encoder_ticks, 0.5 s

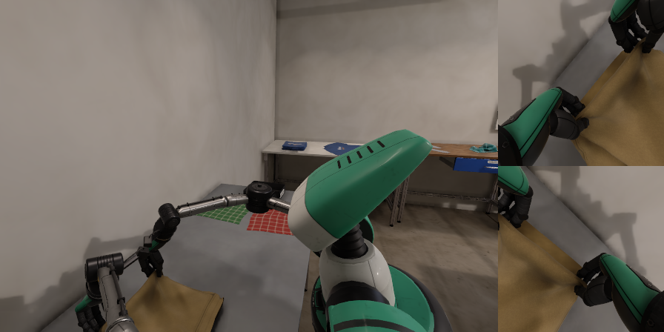R joints 110 29 -92 76 77 -76 49, 647 -95 107, -21 1 -98, 98 1 -21, 3, tips 15 40 123, 23 58 125, 3 59 124, -13 54 122, -28 54 109. L joints 116 27 -102 70 92 -65 24, 660 96 107, -19 8 -98, -92 33 21, 3, tips 18 -40 123, 24 -59 126, 4 -58 124, -13 -54 122, -28 -54 109. Torso joints 163. Base. Camera 200 506 681, 20 -94 -29, -98 -20 -1
3297,2373,1005,2916,2925,1185,2608,3,15,40,123,23,58,125,3,59,124,-13,54,122,-28,54,109,3367,2354,886,2849,3097,1307,2326,3,18,-40,123,24,-59,126,4,-58,124,-13,-54,122,-28,-54,109,163,0,0,2048

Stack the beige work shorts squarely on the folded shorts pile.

3268,2324,991,2816,2921,1230,2566,0,19,68,109,20,40,118,5,51,121,-13,53,122,-28,54,109,3319,2302,891,2741,3097,1333,2271,0,19,-70,108,20,-39,117,5,-50,121,-12,-53,122,-27,-54,109,164,0,0,2048
